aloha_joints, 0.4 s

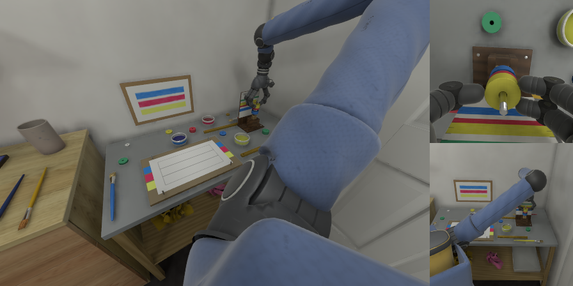R joints 29 134 -54 98 -67 35 19, 245 -940 154, 1 1 -100, 56 83 1, 38, tips 0 -32 159, 15 29 160, -15 29 160. Torso joints 454. Base. Head -63 37. Camera 90 -86 504, 36 -71 -61, -89 -46 0
[0.503, 2.343, -0.950, 1.715, -1.164, 0.609, 0.326, 0.25, 0.000, -0.032, 0.159, 0.015, 0.029, 0.160, -0.015, 0.029, 0.160, 0.454, 0.000, 0.000, 0.000, -1.098, 0.647]

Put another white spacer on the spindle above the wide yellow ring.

[0.455, 2.394, -0.847, 1.712, -1.220, 0.680, 0.333, 0.32, 0.000, -0.037, 0.159, 0.015, 0.034, 0.160, -0.015, 0.035, 0.160, 0.454, 0.000, 0.000, 0.000, -1.098, 0.647]
